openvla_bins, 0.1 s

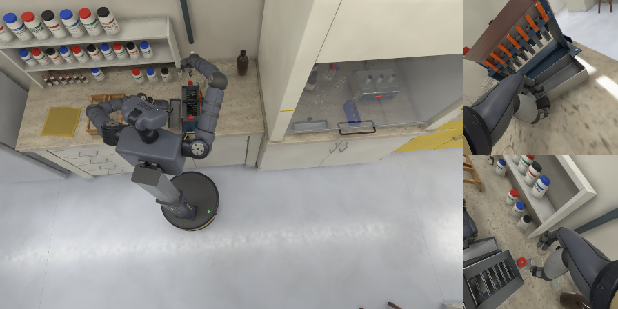R -283 -529 1670, 1 36 93, -61 -74 29, 44, tips 15 17 124, 24 76 125, 6 76 125, -10 40 66, -21 39 60. L -467 -301 1886, 15 34 93, -99 9 13, 24, tips 15 -26 124, 24 -64 125, 6 -65 125, -10 -40 61, -21 -40 55. Base. Camera 1690, -1 -36 -93

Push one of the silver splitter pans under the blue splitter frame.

128 128 128 128 128 128 117 128 128 128 128 128 128 128 128 128 128 128 128 128 128 128 128 128 128 128 128 128 23 128 128 128 128 128 128 128 128 128 128 128 127 128 128 127 128 128 128
